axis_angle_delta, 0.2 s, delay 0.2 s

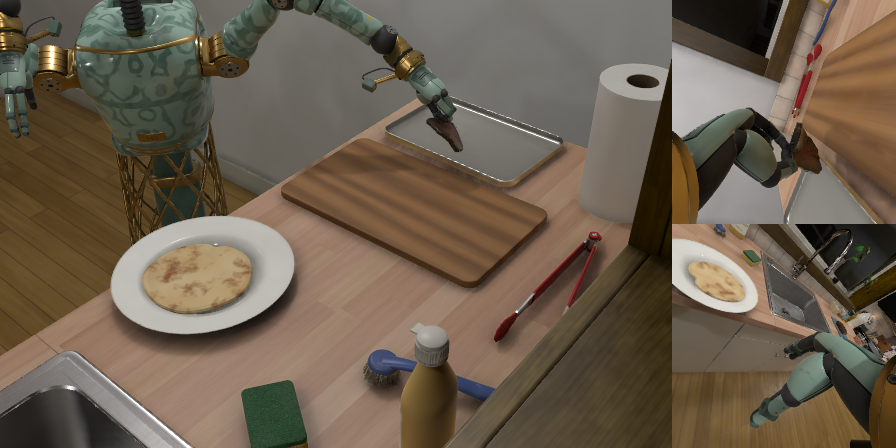R 339 -172 210, 0 0 -100, 100 0 0, 81, tips 13 -10 103, 18 89 104, 3 90 105. L 345 600 123, 12 45 -88, -89 -35 -31, 0, tips 14 -32 90, 16 -42 92, 6 -38 53. Camera 1621 263 855, -80 7 -60, 12 99 -4

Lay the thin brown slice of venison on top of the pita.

right position: 0.0 0.0 0.0
left position: 4.3 -7.9 0.0; rotation: -0.40 -0.03 -0.92 6.5; gripper: 0.0; thumb: 0.1 -0.6 -0.2; index: 0.2 0.6 -0.4
